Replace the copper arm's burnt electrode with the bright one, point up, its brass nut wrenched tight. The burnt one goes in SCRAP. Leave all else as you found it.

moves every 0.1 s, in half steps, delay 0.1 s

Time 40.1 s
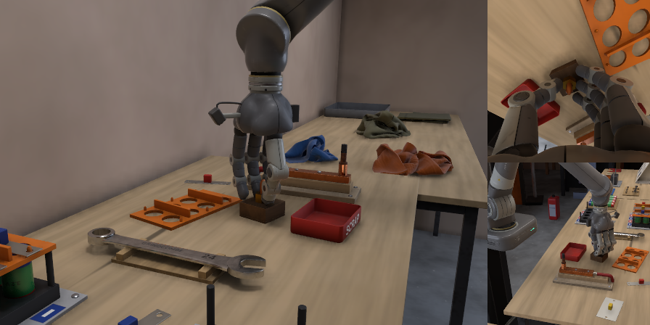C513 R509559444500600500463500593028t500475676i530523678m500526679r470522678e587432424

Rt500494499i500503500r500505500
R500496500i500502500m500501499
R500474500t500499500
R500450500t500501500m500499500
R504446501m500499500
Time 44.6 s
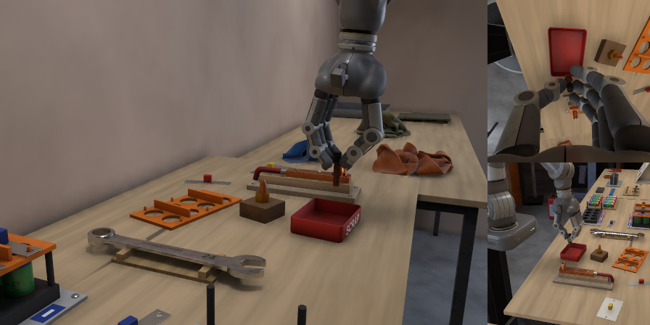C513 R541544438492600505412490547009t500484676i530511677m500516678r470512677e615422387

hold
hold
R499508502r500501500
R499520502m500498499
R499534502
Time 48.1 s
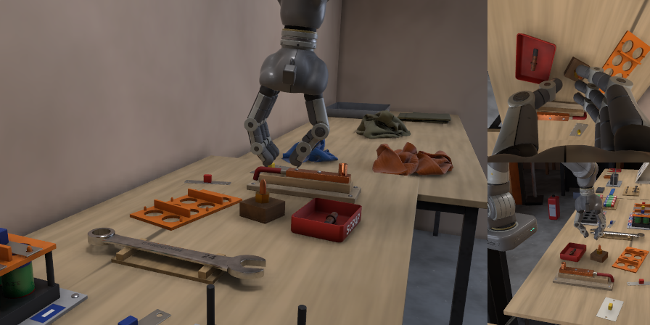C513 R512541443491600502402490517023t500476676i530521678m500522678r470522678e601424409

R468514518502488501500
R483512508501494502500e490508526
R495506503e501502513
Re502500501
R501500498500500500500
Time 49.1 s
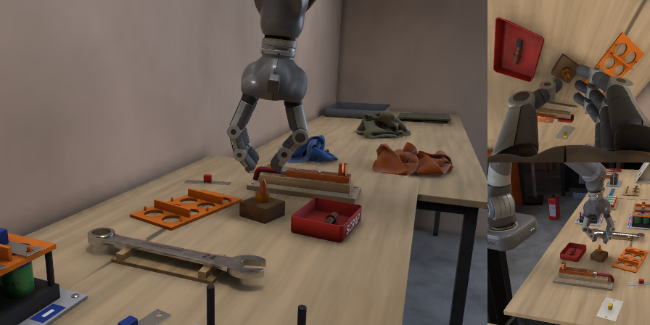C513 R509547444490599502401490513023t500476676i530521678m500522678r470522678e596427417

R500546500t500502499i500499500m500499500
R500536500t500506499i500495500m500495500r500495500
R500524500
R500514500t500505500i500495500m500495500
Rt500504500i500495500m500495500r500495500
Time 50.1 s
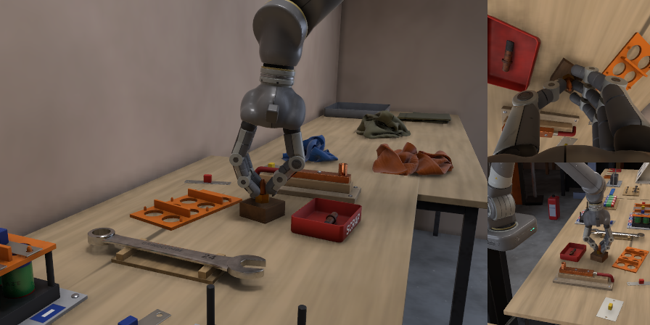C513 R509556444490600501401490513007t500486675i530511677m500516678r470511676e593429421

Rt500512495i500495498m500488496r500495498
Rt500509496
Rt500508497i500499500r500499500
R500488500
R500468500t500507497r500501501
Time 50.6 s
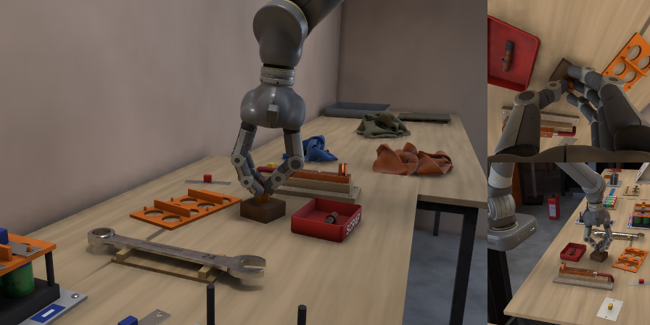C513 R509554444490600501401490513007t500487674i530506675m500517679r470507675e593429421

R502452501500498500500
R505442504500496500500t500507498i500501501
R512440510500490500500t500506498m500488496
R522442517500478500500r500501500
R538452527500464500500t500506498m500490497
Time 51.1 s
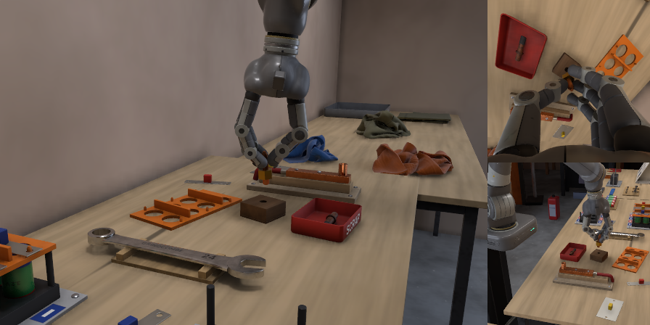C513 R512540446490599500401490504007t500487675i530507676m500517679r470508676e600425413

R549464539501454498500t500505498i500501500m500491497r500501501
R558476545501446498500t500504498r500501501
R561486548500440500500t500504499r500501501
R563490549500438500500t500503499r500501500
R565492549501436498500i500501501m500490497
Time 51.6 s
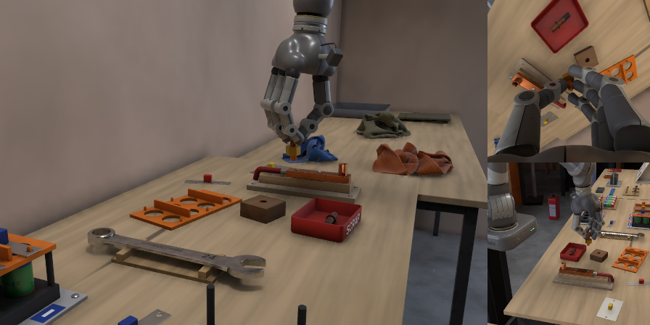C513 R528534458490599496412489454007t500486675i530508676m500516679r470510677e607423408

R564492551501434498500m500491498
R566492554501432498500r500501501
R570492555501432498500t500503499i500501500m500493498
R563496549500438500500
R553502540500446500500t500502499r500501500
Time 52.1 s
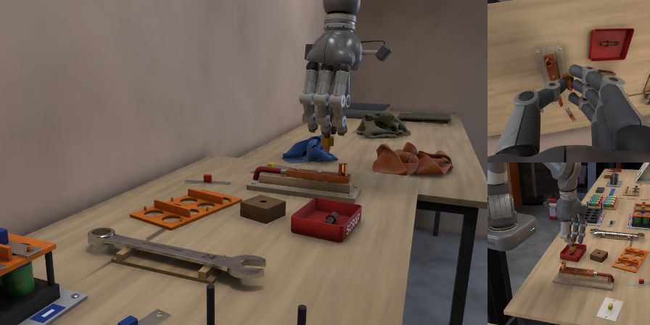C513 R547532473495599491460489409008t500485676i530510677m500516679r470511677e610423411

R537510529501460498500i500501500m500494497
R524516519501476498500t500502499
R512514510501488498500
Rt500505499m500494498
Rt500506498i500499500m500493498r500499500
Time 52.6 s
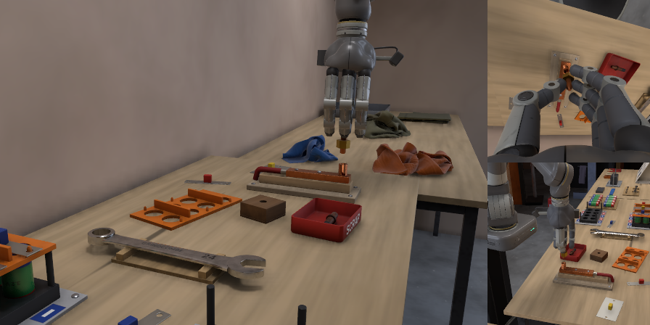C513 R552535477497599490475490404008t500484676i530510677m500515679r470512677e610424414

R500500500502500501500t500507498
Rt500506498
Rt500504498m500493497
Rt500502499i500501500r500501500
Rm500494498
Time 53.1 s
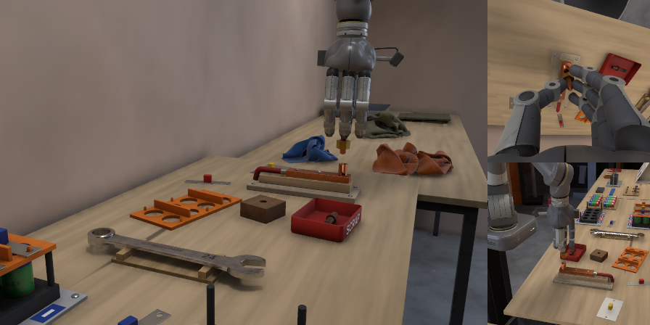C513 R552535477497600491475490404008t500484676i530509677m500515679r470511677e610424414

R500508500t500502499
R502522501t500504499m500494498
R502524501501500498500r500499500
R500518500t500505498i500499500m500493497
R500514500
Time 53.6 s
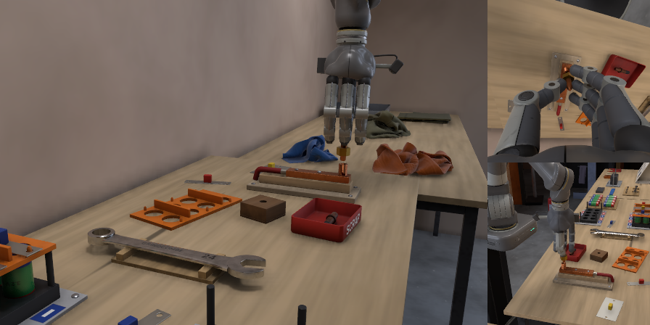C513 R552540477498600491475491404008t500484676i530510677m500515679r470511677e610424416

R500512500t500504498m500494498
R500510500t500503499r500501500
R500510500i500501500
R500508500
hold
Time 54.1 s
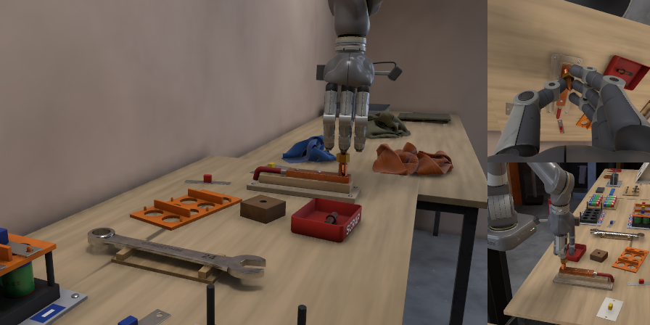C513 R552542477498600491475491404008t500484676i530510677m500515679r470512677e609425418

hold
R501506498
R501514498t500504498i500499500r500499500
R501514498
R500512500t500503499m500495498
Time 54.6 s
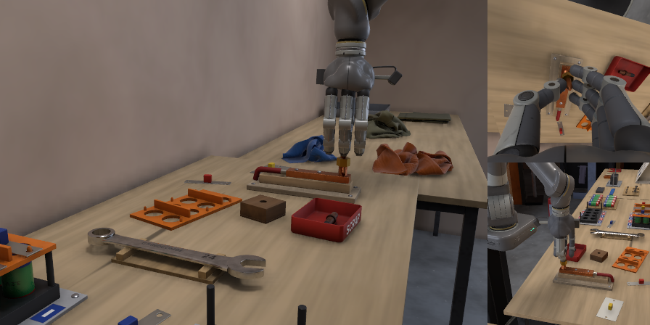C513 R552545477498600491475491404008t500484676i530510677m500515679r470511677e609425419

R500508500t500501500i500501500m500498499r500501500
Rt500499500m500501500
R498504499t500497500i500503500m500502500r500503500
Rt500496500i500504500m500503500r500504500
Rt500495500i500505500m500505500r500505500
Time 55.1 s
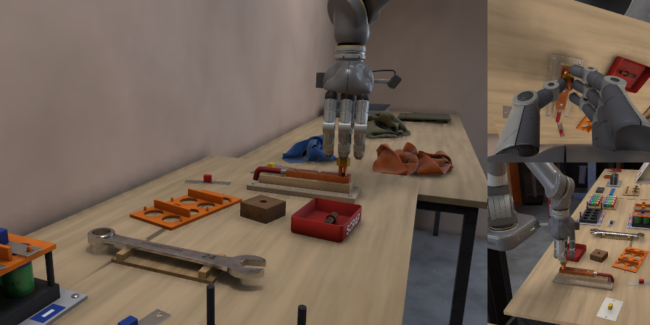C513 R552546477498600491475491404012t500482676i530512677m500517679r470514677e609425420

Rt500489500i500513501m500510500r500512501
Ri500512501
Ri500510501r500508501
Rm500502499r500504500
hold
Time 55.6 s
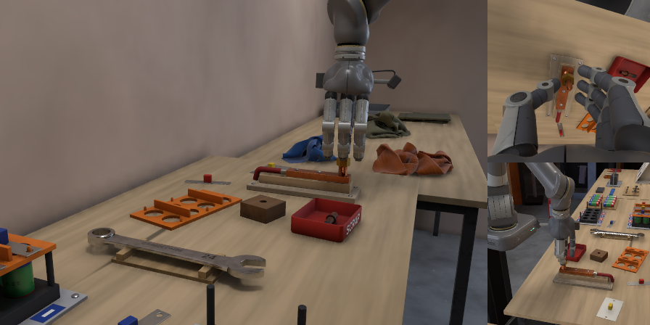C513 R552546477498600491475491404032t500472676i530526678m500527679r470525678e609425420

R501514498509500498500t500499500i500502500m500501500r500502500
R501530498516500496500m500501500
R499524496513500497500
hold
R502500501502500499500
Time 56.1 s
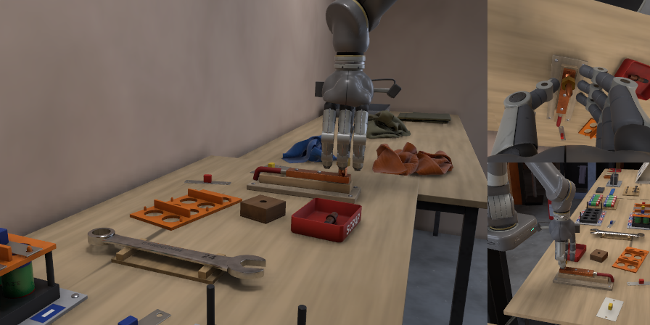C513 R552550476500600499475499403033t500471676i530527678m500527678r470527678e608425418

hold
hold
R496508486513500497500
R495514474524498494500
R507512469529498494500
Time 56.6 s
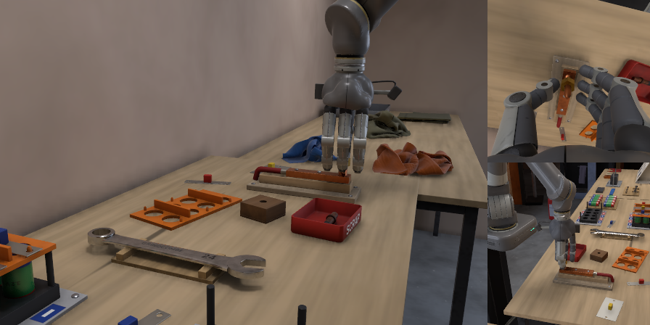C513 R552552474502600509476509403035t500469676i530528678m500527678r470527678e608424413

R523508471529500492500
R524510465529502492500t500504499
R511508461529500494500t500505499
R493506467518500497500t500506498
R478502473
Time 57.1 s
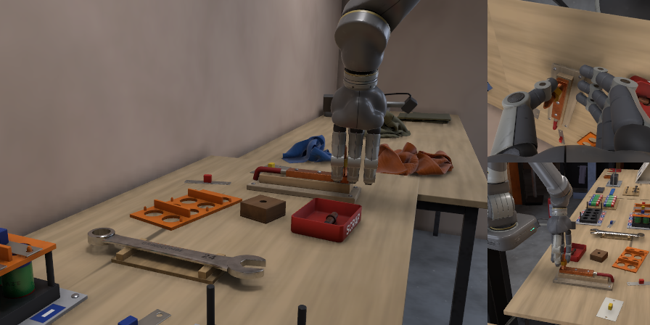C513 R555554467508594533476534409037t500468677i530528678m500527678r470527678e609422401

R467500484501498498500t500506498
R455498496t500504499
R447498512
R458502524
R477502529t500496502
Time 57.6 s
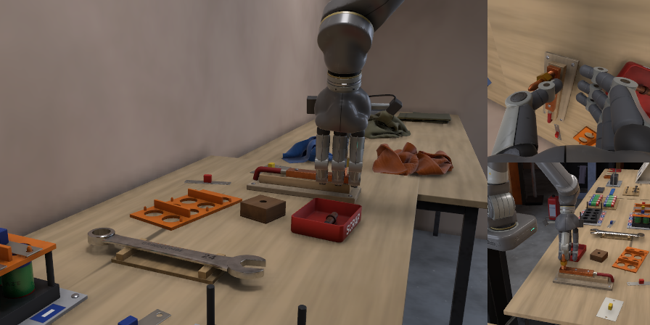C513 R546554466509594533477534409028t500476674i530528678m500527678r470527678e605423408

R491500533t500494502
R505502533t500493502
R521500529t500493502
R532500517
R542502506t500495501
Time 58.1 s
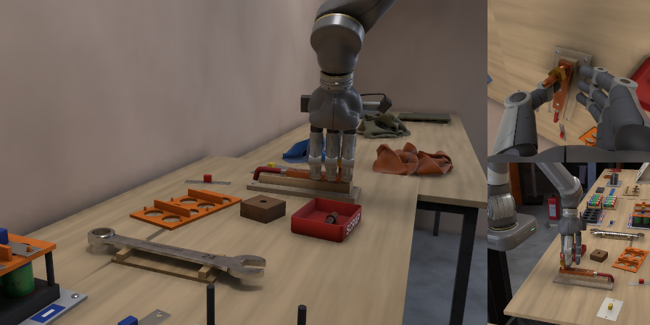C513 R548554474508594533478534409037t500467677i530528678m500527678r470527678e605424410

R544502492
R539500480
R525500472t500504499
R511500468t500505499
R497500468t500506499
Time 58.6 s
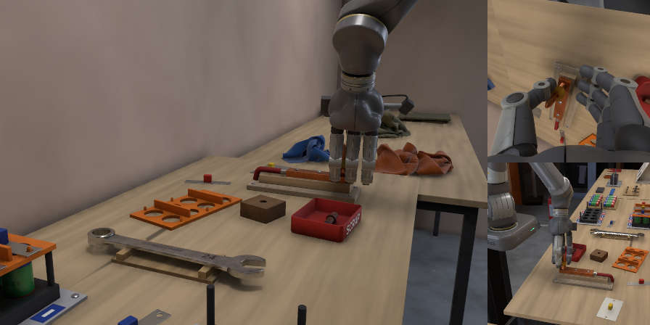C513 R556554469508594533477534409040t500465677i530528678m500527678r470527678e608422403

R481500472t500507499
R466500482t500508498
R454498495t500508498
R447498512
R453502526
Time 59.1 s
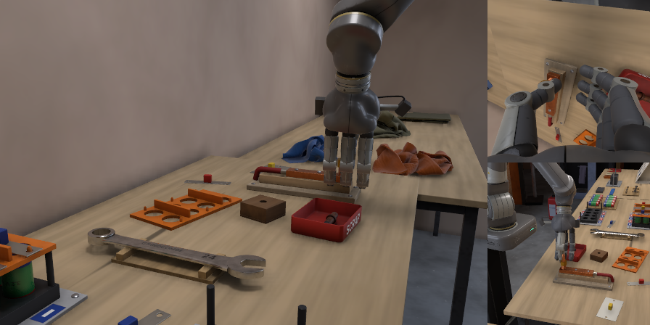C513 R547554465509594533476535409028t500477674i530528678m500527678r470527678e606423406

R477502531t500497501e491508541
R493500533t500495501
R508500531t500494502
R518500526498500501500t500494502
R532498517487502503500t500494502
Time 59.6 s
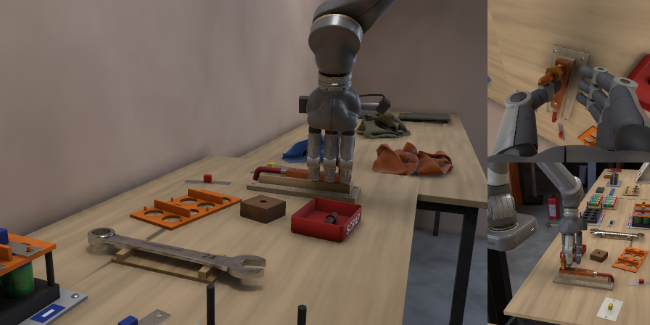C513 R546554472508594533477534409031t500473675i530528678m500527678r470527678e605424412

R545494509476502506500t500495501
R547494495471502508500t500498500
R537492487471500508500
R510490509471500508500t500503499
R486490535471500508500t500505499
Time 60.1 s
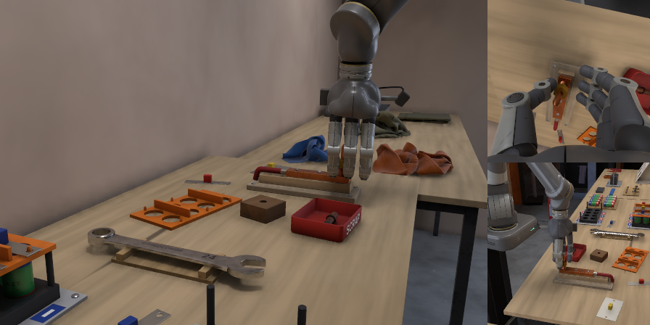C513 R553552474501600505476505403037t500467676i530528678m500527678r470527678e609424413

R487494532480500505500
hold
R501498498
hold
hold
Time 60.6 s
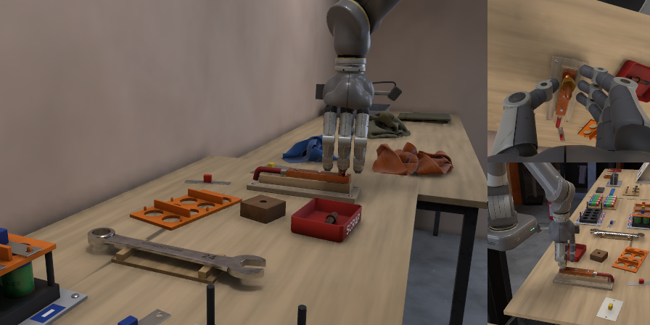C513 R552552477499600499476499403034t500470676i530528678m500527678r470527678e609426420

R500500500
R498500499501510498500
R500500500501526498500
R500500500502536499500t500505500i500495500m500495500r500495500
R501500498502540501500
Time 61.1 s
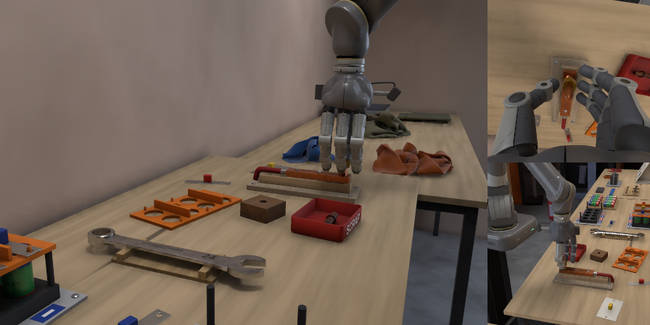C513 R552552477500600500460500408033t500471676i530527678m500527678r470526678e609426419

R500500500500532500500t500505500i500495500m500495500r500495500
Rt500505500i500495500m500495500r500496500
Rt500506498i500497499m500497499r500497499
Rt500512496i500495498m500494498r500494498
Rt500512495i500495498m500494498r500494498
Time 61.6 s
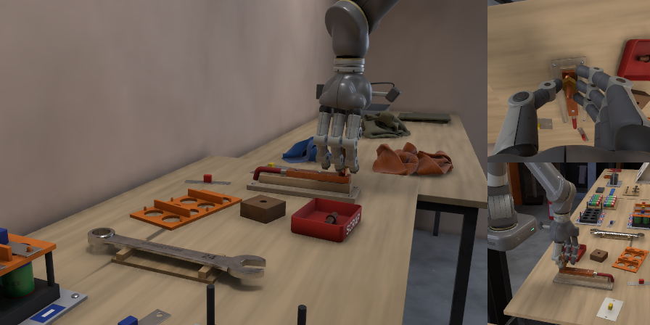C513 R552552477500600500448500415020t500479675i530519677m500522678r470518677e608426419

R500500500500516500500t500508497i500497499m500495498r500497499
R501500498500542500500m500494498
R499498498500568500500t500508498i500498500m500492498r500498500
R499498498500588500500
R499500498500598500500t500508498i500499500r500499500
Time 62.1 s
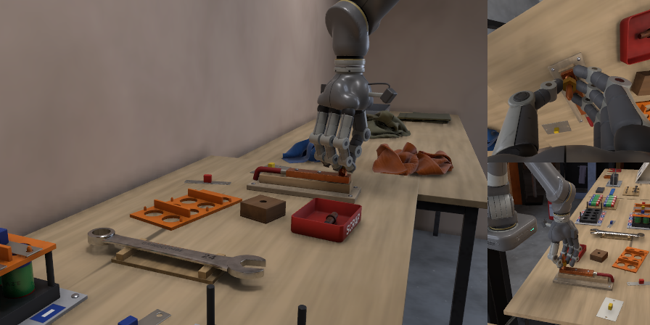C513 R552552477500600500414500449019t500479675i530516676m500522678r470515676e607425418

R499500498500602500500t500507498
R498500499498604499500t500506498m500495498r500501500
R498500499498602499500t500504499i500502501m500495499r500502501
R498500499500602500500t500503499m500496499
R498500499500600500500i500502501r500502501
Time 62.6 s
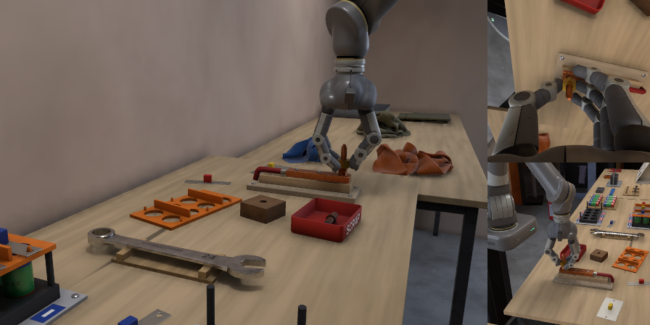C513 R552552477500600499409501542020t500478676i530517677m500522678r470516677e606425417

R498500499500600500500t500503499
R498500499500598500500t500502499i500502500m500497499
R498500499500598500500r500501500
R498500499500598500500
R500500500500598500500t500504499i500499500m500496499e502500501
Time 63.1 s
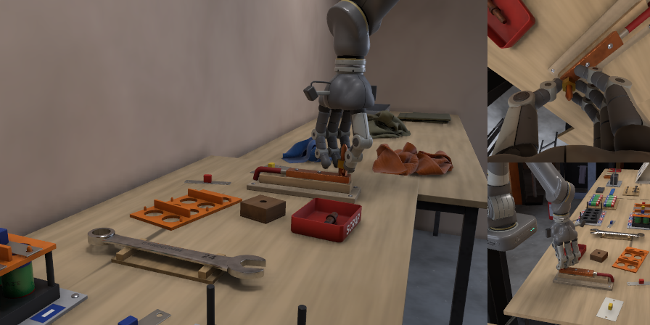C513 R552552476499600499480501598021t500477676i530519677m500522678r470517677e604425416

R500500500500596500500t500506498m500495499r500499500
R500500500500596500500i500498500
R500500500500598500500
R499500502500598500500
R499500502500598500500t500504499m500495499
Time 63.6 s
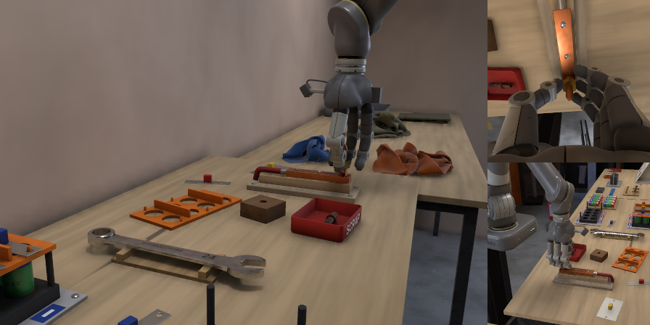C513 R552552476499600500567501574020t500478675i530517677m500522678r470517677e604425415

R500500500500598500500t500503499i500501500m500496499
R500500500500598500500r500501500
R500500500498598499500t500502499
R500500500498596499500
R500502500500596500500
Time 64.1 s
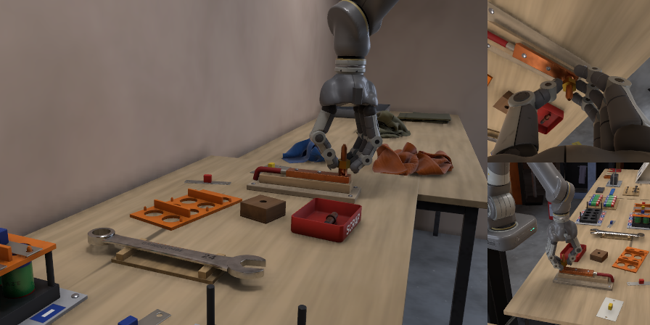C513 R552552477499600500600501491021t500478676i530518677m500522678r470517677e603425414

R500500500500598500500t500504499m500495499
R500500500500598500500r500499500
R500500500500580500500t500502499m500497499
R500500500500546500500t500501500m500499500r500501500
R500500500500524500500t500499500i500502500m500500499r500502500
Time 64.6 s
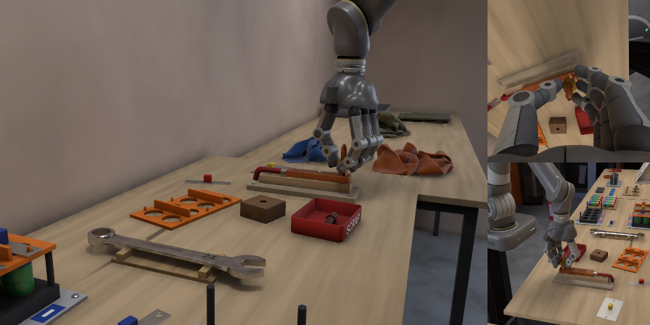C513 R552552477499600501566501425024t500477676i530518677m500524679r470517677e602425413

R500500500500518500500t500498500i500503500m500501499r500504500
R500500500500518500500t500496499i500505500m500502499r500505500
R500500500500518500500t500494499i500507500m500504499r500508500
R500502500500518500500t500496500i500506501
R500500500500516500500i500505501m500501500e488500492
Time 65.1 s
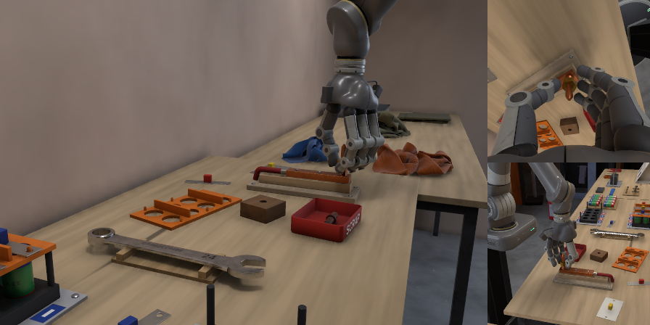C513 R552552477499600501552501415033t500472675i530525677m500528678r470525677e601425413

hold
Rt500499500
Rr500501501
hold
R500498500
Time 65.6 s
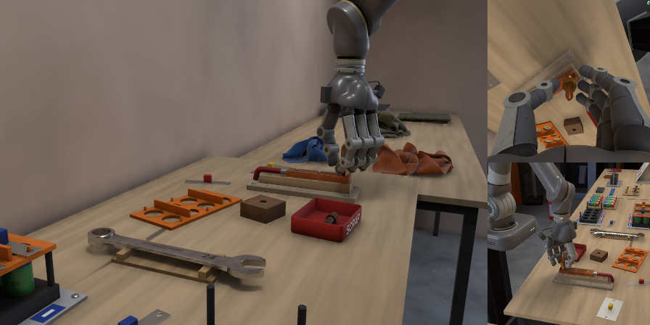C513 R552552477500600501549501413034t500470676i530527678m500527678r470527678e600425412

R500486500
R500468500
R500446500
R498436499
R492450492498494499500
